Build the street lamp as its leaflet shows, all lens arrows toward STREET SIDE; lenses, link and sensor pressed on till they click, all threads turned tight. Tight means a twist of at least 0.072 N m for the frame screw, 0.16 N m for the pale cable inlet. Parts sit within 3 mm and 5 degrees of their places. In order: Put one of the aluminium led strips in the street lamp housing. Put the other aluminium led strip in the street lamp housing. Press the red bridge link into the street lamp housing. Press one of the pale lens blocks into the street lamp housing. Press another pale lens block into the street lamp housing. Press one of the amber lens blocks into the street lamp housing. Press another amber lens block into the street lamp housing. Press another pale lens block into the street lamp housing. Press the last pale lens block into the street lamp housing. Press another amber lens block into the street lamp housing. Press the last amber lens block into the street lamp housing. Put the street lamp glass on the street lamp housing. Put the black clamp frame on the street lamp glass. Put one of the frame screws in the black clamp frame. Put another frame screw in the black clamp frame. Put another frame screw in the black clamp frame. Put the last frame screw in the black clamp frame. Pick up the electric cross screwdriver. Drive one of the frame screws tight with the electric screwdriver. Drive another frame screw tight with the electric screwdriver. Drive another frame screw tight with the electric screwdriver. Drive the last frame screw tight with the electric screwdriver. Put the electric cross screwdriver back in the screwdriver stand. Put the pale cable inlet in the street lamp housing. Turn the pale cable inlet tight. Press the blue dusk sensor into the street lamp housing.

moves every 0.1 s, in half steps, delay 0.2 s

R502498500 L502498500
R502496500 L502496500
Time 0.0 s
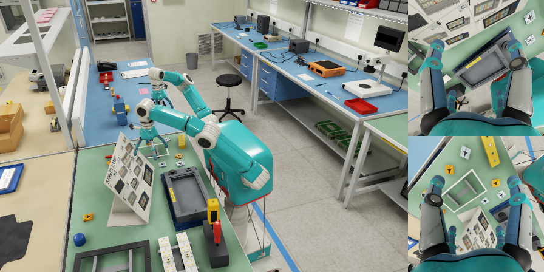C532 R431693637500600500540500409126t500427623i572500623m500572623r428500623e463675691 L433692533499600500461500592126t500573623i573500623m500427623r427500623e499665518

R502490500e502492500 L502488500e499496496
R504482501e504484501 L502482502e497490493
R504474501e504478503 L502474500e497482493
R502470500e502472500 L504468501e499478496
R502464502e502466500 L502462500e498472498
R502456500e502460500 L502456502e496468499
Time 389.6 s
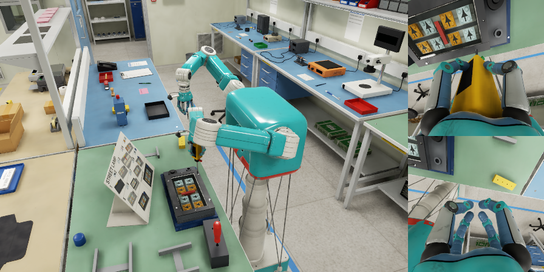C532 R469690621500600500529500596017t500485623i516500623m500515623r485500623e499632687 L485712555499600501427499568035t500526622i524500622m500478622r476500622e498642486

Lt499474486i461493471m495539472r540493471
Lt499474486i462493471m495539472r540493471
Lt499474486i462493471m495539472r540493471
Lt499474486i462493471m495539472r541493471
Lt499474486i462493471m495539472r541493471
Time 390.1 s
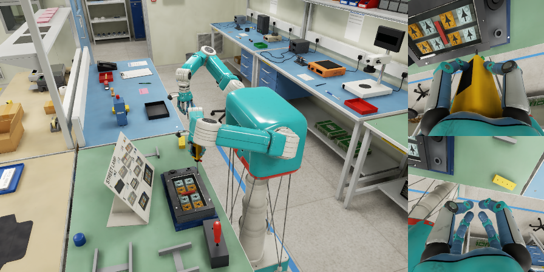C532 R469690621500600500529500596017t500485623i516500623m500515623r485500623e499632687 L485712555499600501427499568035t500526622i524500622m500478622r476500622e498642486

Lt499474486i462493471m495539472r540493471
Lt499474486i462493471m495539472r540493471
Lt499474486i462493471m495539472r540493471
Lt499474486i462493471m495539472r541493471
Lt499474486i462493471m494539472r541493471
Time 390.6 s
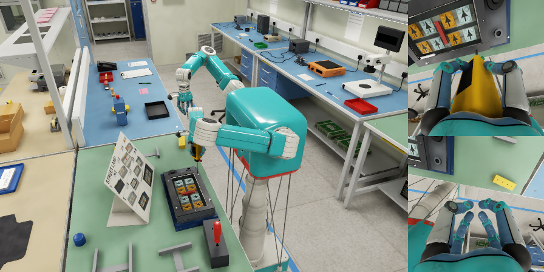C532 R469690621500600500529500596017t500485623i516500623m500515623r485500623e499632687 L485712555499600501427499568035t500526622i524500621m500478622r476500622e498642486

Lt499474486i462493471m494539472r540493471
Lt499474486i462493471m494539472r540493471
Lt499474486i462493471m494539472r540493471
Lt499474486i462493471m494539472r541493471
Lt499474486i462493471m494539472r541493471
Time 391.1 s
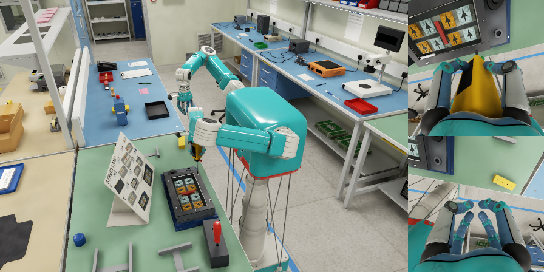C532 R469690621500600500529500596017t500485623i516500623m500515623r485500623e499632687 L485712555499600501427499568035t500526622i524500621m500478622r476500622e498642486

Lt499474486i462493471m494539472r540493471
Lt499474486i462493471m494539472r540493471
Lt499474486i462493471m494539472r540493471
Lt499474486i462493472m494539472r541493471
Lt499474486i462493472m494539472r541493471
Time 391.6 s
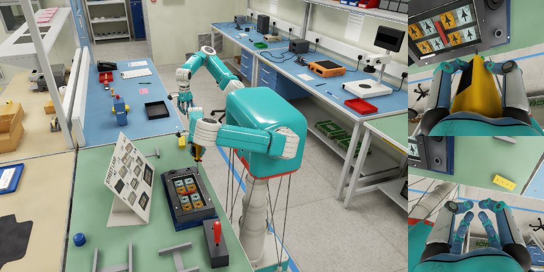C532 R469690621500600500529500596017t500485623i516500623m500515623r485500623e499632687 L485712555499600501427499568035t500526622i524500621m500478622r476500622e498642486

Lt499474486i462493472m494539472r540493471
Lt499474486i462493471m494539472r540493471
Lt499474486i462493472m494539472r540493471
Lt499474486i462493472m494539472r541493471
Lt499474486i462493472m494539472r541493471
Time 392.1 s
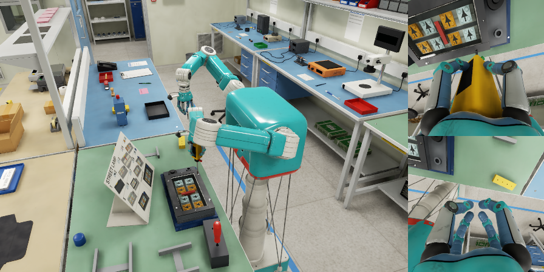C532 R469690621500600500529500596017t500485623i516500623m500515623r485500623e499632687 L485712555499600501427499568035t500526622i524500621m500478622r476500622e498642486

Lt499474486i462493472m494539472r541493471
Lt499474486i462493472m494539472r540493471
Lt499474486i462493472m494539472r540493471
Lt499474486i462493472m494539472r540493471
Lt499474486i462493472m494539472r541493471
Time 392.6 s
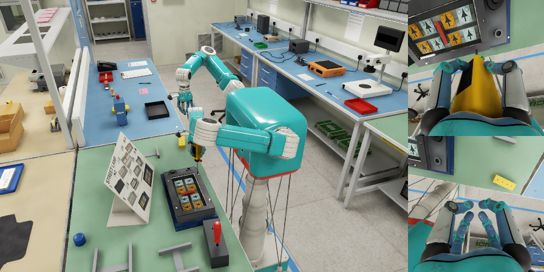C532 R469690621500600500529500596017t500485623i516500623m500515623r485500623e499632687 L485712555499600501427499568035t500526622i524500621m500478622r476500622e498642486

Lt499474486i462493472m494539472r541493471
Lt499474486i462493472m494539472r541493471
Lt499474486i462493472m494539472r540493471
Lt499474486i462493472m494539472r540493471
Lt499474486i462493472m494539472r540493471
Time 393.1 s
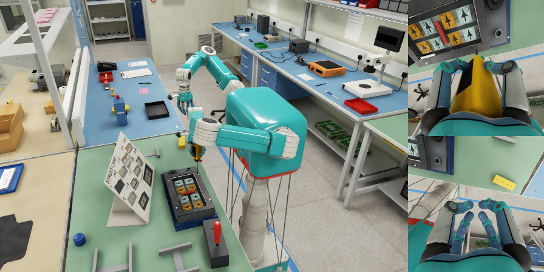C532 R469690621500600500529500596017t500485623i516500623m500515623r485500623e499632687 L485712555499600501427499568035t500526622i524500622m500478622r476500622e498642486

Lt499474486i462493472m494539472r541493471
Lt499474486i462493472m494539472r541493471
Lt499474486i462493472m494539472r540493471
Lt499474486i462493472m494539472r540493471
Lt499474486i462493472m494539472r540493471
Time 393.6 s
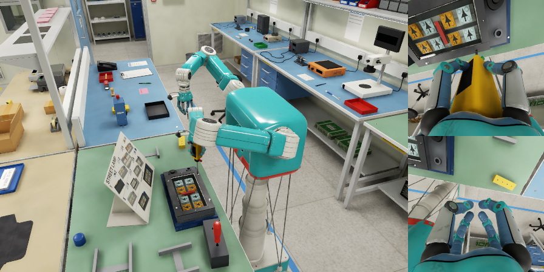C532 R469690621500600500529500596017t500485623i516500623m500515623r485500623e499632687 L485712555499600501427499568035t500526622i524500621m500478622r476500622e498642486

Lt499474486i462493472m494539472r541493471
Lt499475486i462493472m494539472r541493471
Lt499475486i462493472m494539472r540493471
Lt499475486i462493472m494539472r540493471
Lt499475486i462493472m494539472r540493471
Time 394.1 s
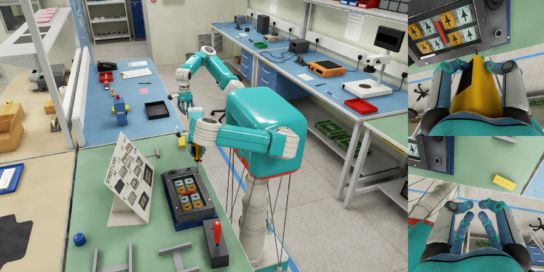C532 R469690621500600500529500596017t500485623i516500623m500515623r485500623e499632687 L485712555499600501427499568035t500526622i524500621m500478622r476500622e498642486

Lt499475486i462493472m494539472r541493471
Lt499475486i462492472m494539472r541493471
Lt499475486i462492472m494539471r540493471
Lt499475487i462492473m494539472r540493472
Lt499475487i462492473m494539472r540493472
